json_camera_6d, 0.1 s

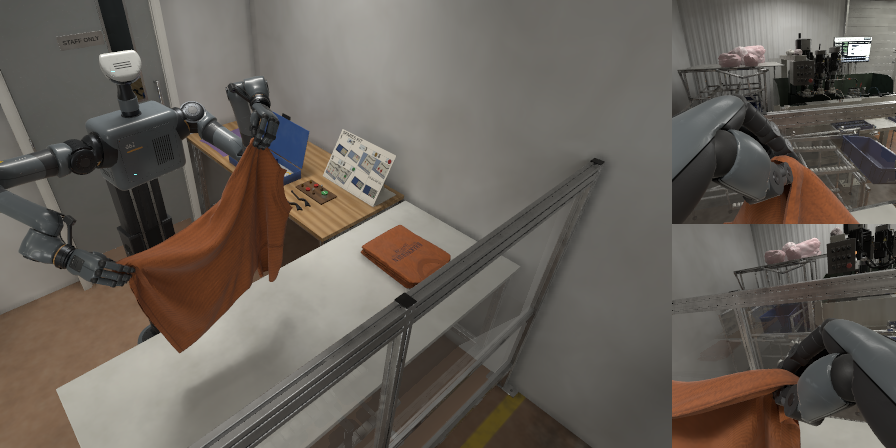R -565 126 1195, 68 29 68, 62 27 -74, 0, tips 18 47 120, 24 58 125, 6 56 124, -13 51 121. L -241 -245 1331, -25 96 -9, -71 -12 69, 0, tips 16 -44 121, 24 -56 126, 6 -53 125, -13 -48 121. Base. Camera 2195, 2 -80 -60
{"right": {"position": [-0.565, 0.126, 1.195], "rotation": [0.393, -0.919, -0.003, 0.622, 0.268, -0.735], "gripper": 0.000, "thumb": [0.018, 0.047, 0.120], "index": [0.024, 0.058, 0.125], "middle": [0.006, 0.056, 0.124], "ring": [-0.013, 0.051, 0.121]}, "left": {"position": [-0.241, -0.245, 1.331], "rotation": [-0.656, -0.241, -0.716, -0.712, -0.118, 0.692], "gripper": 0.000, "thumb": [0.016, -0.044, 0.121], "index": [0.024, -0.056, 0.126], "middle": [0.006, -0.053, 0.125], "ring": [-0.013, -0.048, 0.121]}, "base": [0.000, 0.000, 0.000]}

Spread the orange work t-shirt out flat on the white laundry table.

{"right": {"position": [-0.565, 0.125, 1.195], "rotation": [0.393, -0.919, -0.003, 0.622, 0.268, -0.735], "gripper": 0.000, "thumb": [0.021, 0.069, 0.108], "index": [0.022, 0.036, 0.115], "middle": [0.006, 0.046, 0.119], "ring": [-0.013, 0.051, 0.121]}, "left": {"position": [-0.241, -0.245, 1.331], "rotation": [-0.656, -0.240, -0.716, -0.712, -0.119, 0.692], "gripper": 0.000, "thumb": [0.021, -0.069, 0.108], "index": [0.022, -0.033, 0.115], "middle": [0.006, -0.043, 0.120], "ring": [-0.013, -0.047, 0.121]}, "base": [0.000, 0.000, 0.000]}
